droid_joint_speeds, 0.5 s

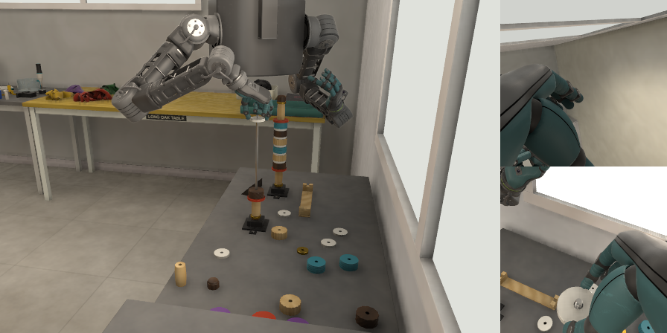R joints 19 47 -26 134 85 -83 0, 315 -103 389, -36 15 -92, 40 92 -1, 28, tips 16 16 124, 15 73 125, 7 44 67, -10 41 59. L joints -52 5 6 134 149 -71 -20, 207 154 492, -18 -76 63, -96 -2 -29, 96, tips 15 12 123, 21 -106 124, 4 -106 125, -13 -107 122. Torso joints 497. Base. Camera 1545 -536 695, -89 30 -34, 31 95 1

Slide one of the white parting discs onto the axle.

[-0.29, 0.01, -0.15, -0.19, -0.24, 0.27, -0.34, 0.87, 0.000, 0.000, 0.000, 0.000, 0.000, 0.000, 0.000, 0.000, 0.000, 0.000, 0.000, 0.000, 0.00, 0.00, 0.00, 0.00, 0.00, 0.00, 0.00, 0.00, 0.000, 0.000, 0.000, 0.000, 0.000, 0.000, 0.000, 0.000, 0.000, 0.000, 0.000, 0.000, 0.000, 0.000, 0.000, 0.000]
